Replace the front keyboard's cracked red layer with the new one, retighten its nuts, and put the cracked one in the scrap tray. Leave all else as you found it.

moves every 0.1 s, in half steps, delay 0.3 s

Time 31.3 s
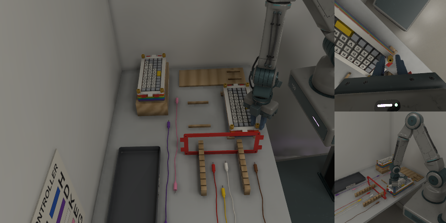C543 R567734470500600500558500419026e585593492

R500500502500606500500
R500500500500606500500
R500500500500604502500
R500500500502604502500e510498477
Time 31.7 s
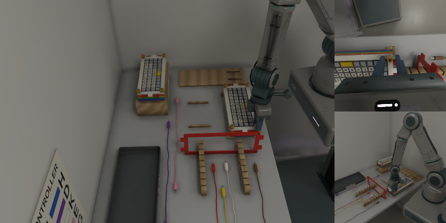C543 R567735470500600500493500400026e587592487

R502500500500604500500
R500500500500606500500
R500500500500606500500
R500500500500604500500
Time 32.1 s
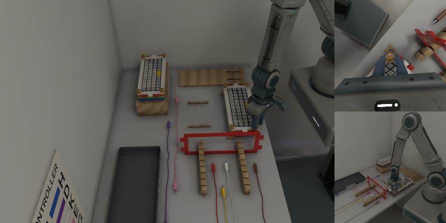C543 R567735470500600500419500442026e589591481

R500500502500604502500
R500500500500606502500
R500500500500606500500
R500500500500604500500
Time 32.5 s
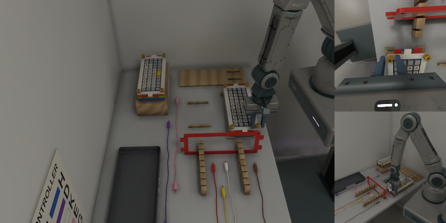C543 R567735470500600500400500507026e590591478

R500500500500604500500
R502500500500606502500
R500500500500598502500
R500500500500560500500
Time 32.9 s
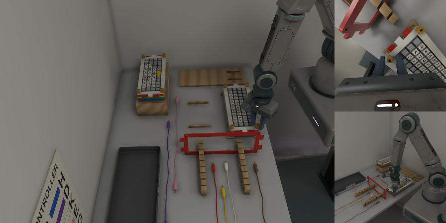C543 R567735470500600500442500582026e593592471

R500500500500522500500
hold
hold
R500498500500492500474
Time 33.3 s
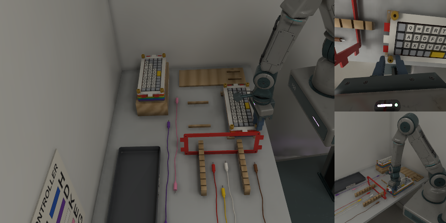C543 R567735469500600500485500599026e594592467

R500498500500482500500
R500500500500448500500
R500500500500414498500
R500500500500396498500
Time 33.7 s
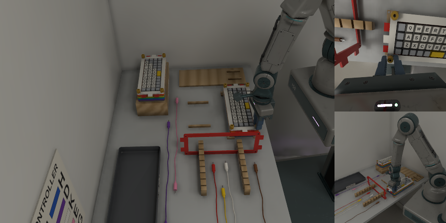C543 R567735469500600500482500598014e595592467

R500500500500394500500
R500500500500394500500
R500500500500394500500
R500500500500394500500
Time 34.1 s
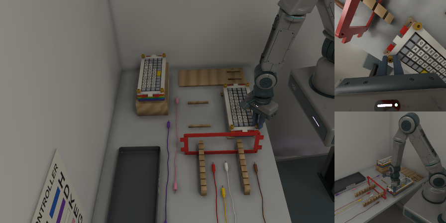C543 R567735470500600500421500562014e593592472

R500500500500396498500
R498500500500396498500
R498500500500394500500
R498500500500394500500e490500527
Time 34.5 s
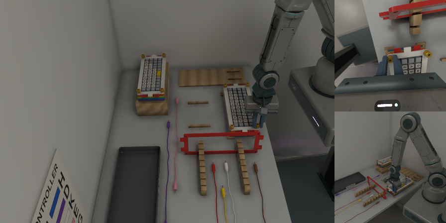C543 R567735470500600500401500488014e591591477

R498500500500396500500
R498500500500396500500
R498500500500394500500
R498500500500394500500
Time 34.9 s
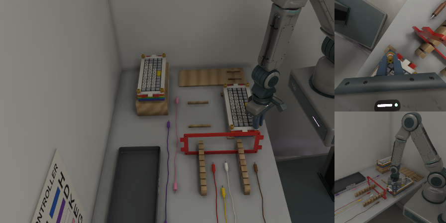C543 R567735470500600500439500421014e589591482

R498500500500396500500
R498500500500396498500
R498498500500394498500
R498500500500394500500e486506538
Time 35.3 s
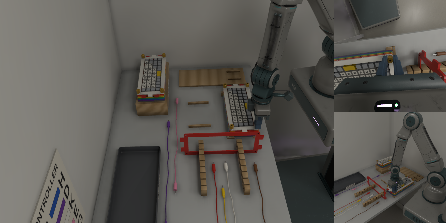C543 R567734470500600500512500401014e587592487

R500500500500396500500
R500500500500396500500
R500498500498394500500
R500500500498394498500
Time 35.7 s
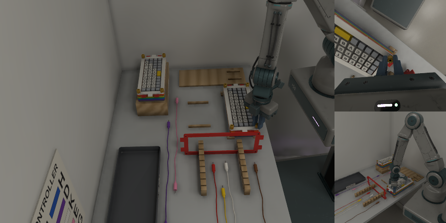C543 R567734470500600500579500439014e584593495

R500500500500394500500
R500500500500394500500
R500500500498396498500
R502500500498396498500
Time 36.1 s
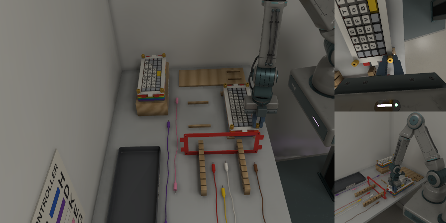C543 R567734470500600500599500513014e581595503

R502500500500394500500
R502500500500394500500e486520542
R502500500498394498500
R500500500498394498500
